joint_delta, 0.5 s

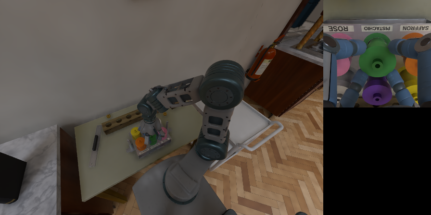R joints 76 -111 5 131 -1 45 -8, 331 7 113, 0 1 -100, 72 70 0, 50, tips 0 -34 157, 35 0 157, 0 35 157, -34 0 157. Torso joints 583. Base. Camera 7 125 752, 57 -32 -76, -49 -87 0

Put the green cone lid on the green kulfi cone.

R496495473493506534505509t500495500i505500500m500505500r495500500 B500500500
